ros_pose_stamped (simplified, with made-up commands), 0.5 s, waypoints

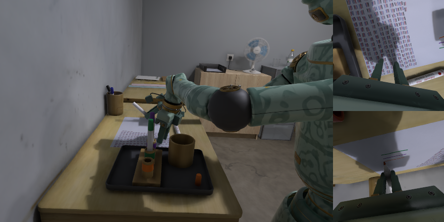R 756 -109 30, 75 25 -62, -32 95 0, 14. L 636 57 15, 21 -4 -98, -17 -99 0, 28. Base. Camera 454 729 358, 23 -92 -32, -96 -27 6
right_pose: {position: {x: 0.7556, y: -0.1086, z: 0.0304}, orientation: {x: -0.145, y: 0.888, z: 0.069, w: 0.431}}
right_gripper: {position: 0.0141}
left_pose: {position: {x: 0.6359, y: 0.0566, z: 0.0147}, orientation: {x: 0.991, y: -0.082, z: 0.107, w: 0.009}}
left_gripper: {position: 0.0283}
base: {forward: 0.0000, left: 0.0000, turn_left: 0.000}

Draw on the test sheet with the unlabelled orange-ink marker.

right_pose: {position: {x: 0.7571, y: -0.1101, z: 0.0544}, orientation: {x: -0.145, y: 0.888, z: 0.068, w: 0.431}}
right_gripper: {position: 0.0000}
left_pose: {position: {x: 0.6362, y: 0.0570, z: 0.0359}, orientation: {x: 0.991, y: -0.083, z: 0.107, w: 0.008}}
base: {forward: 0.0001, left: 0.0000, turn_left: 0.000}
